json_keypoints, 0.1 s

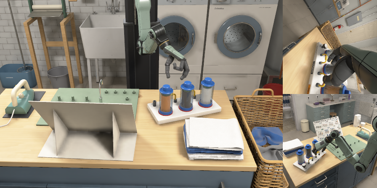R 546 150 1013, 44 -15 -88, 27 96 -3, 54, tips 19 19 148, 31 93 150, 8 93 150, -13 48 79. Camera 1926 -94 1725, -86 3 -51, 5 100 -2
{"arm": {"points": [492.5, 167.8, 1118.9, 535.6, 113.9, 1013.9, 555.9, 185.5, 1011.9], "thumb": [18.9, 19.4, 148.4], "index": [30.9, 92.9, 149.7], "middle": [8.5, 93.1, 149.5], "ring": [-13.4, 48.2, 79.3]}}

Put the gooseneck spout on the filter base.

{"arm": {"points": [483.6, 121.7, 1117.7, 536.4, 61.9, 1020.6, 558.3, 133.2, 1017.3], "thumb": [18.9, 19.2, 148.4], "ring": [-13.3, 48.0, 78.8]}}
